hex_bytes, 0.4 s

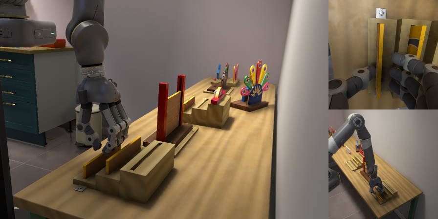R -144 306 718, 16 98 -6, 92 -18 -35, 25, tips 0 -25 176, 30 23 178, 0 23 178, -30 23 178. Base. Camera 386, 2 28 96, 100 -6 0

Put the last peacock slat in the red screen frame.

7EC7D58B2800800800E9980084F8018007BF8018007B28018007BF801800800800
